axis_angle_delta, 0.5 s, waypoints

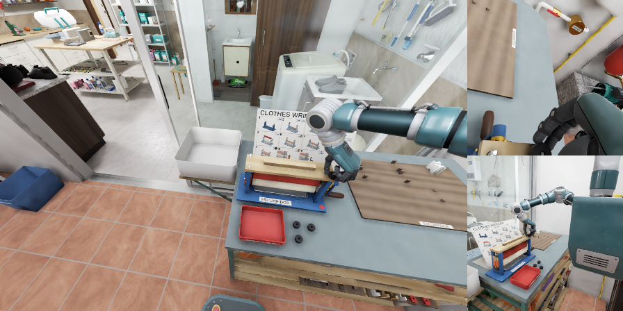R 510 -275 199, 0 1 -100, -46 -89 -1, 20, tips 15 27 125, 24 62 126, 6 62 126, -10 40 66, -22 39 60. Base. Camera 134 7 633, 69 10 -72, 14 -99 0

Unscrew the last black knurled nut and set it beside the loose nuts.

position: 0.0 0.0 0.1; rotation: 0.00 -0.01 1.00 49.5; gripper: 0.3; thumb: 0.1 1.9 -0.5; index: -0.2 -1.1 -0.4; middle: 0.0 -0.7 -0.4; ring: 0.0 0.1 -0.5; little: 0.1 0.1 -0.3
base: 0.0 0.0 0.0
